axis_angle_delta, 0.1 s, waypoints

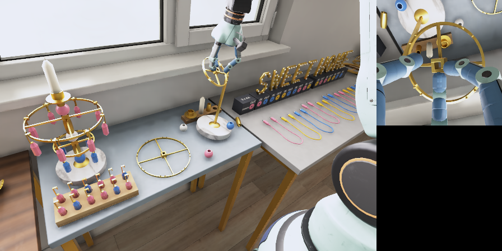R 501 -114 290, 16 5 -99, 68 72 14, 20, tips 0 -32 147, 11 8 145, -6 4 144. Base. Camera -16 363 574, 63 -46 -62, -54 -84 7

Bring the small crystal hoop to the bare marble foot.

position: 0.2 0.3 -0.3; rotation: -0.65 0.75 -0.14 0.6; gripper: 1.6; thumb: 0.0 0.0 0.0; index: -0.4 -0.4 -0.2; middle: 0.1 -0.1 0.0
base: 0.0 0.0 0.0
